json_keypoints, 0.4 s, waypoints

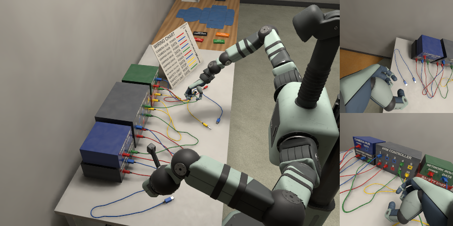R 478 -338 945, -8 55 -83, 100 2 -8, 14, tips 14 21 90, 14 59 91, 6 36 62, -8 34 55. L 477 315 1152, -11 -84 -53, -64 -35 69, 15, tips 14 -20 90, 14 -58 92, 5 -36 63, -8 -34 55. Base. Camera 314 839 1867, 18 -74 -65, -97 -23 -1
{"right": {"points": [487.4, -404.5, 1045.0, 461.2, -338.6, 946.7, 495.2, -337.8, 944.1], "thumb": [14.0, 20.7, 90.3], "index": [14.1, 58.5, 91.3], "middle": [5.7, 36.3, 61.9], "ring": [-8.3, 34.1, 55.0]}, "left": {"points": [490.3, 416.6, 1214.6, 466.2, 309.3, 1163.5, 488.3, 321.3, 1139.6], "thumb": [13.7, -20.0, 90.2], "index": [14.2, -58.1, 91.9], "middle": [5.5, -36.4, 62.5], "ring": [-8.2, -34.0, 55.3]}, "base": [0.0, 0.0, 0.000]}

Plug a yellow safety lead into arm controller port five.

{"right": {"points": [465.8, -410.2, 1024.7, 417.0, -358.8, 926.3, 448.0, -344.1, 924.7], "thumb": [14.0, 20.6, 90.3], "index": [13.6, 58.4, 91.2], "middle": [5.7, 36.3, 62.0], "ring": [-8.4, 34.1, 55.1]}, "left": {"points": [490.2, 416.7, 1214.6, 466.3, 309.5, 1163.2, 488.1, 321.4, 1139.8], "thumb": [13.8, -19.9, 90.2], "index": [14.2, -58.0, 91.9], "middle": [5.5, -36.5, 62.7], "ring": [-9.0, -34.0, 55.4]}, "base": [0.1, 0.0, 0.000]}
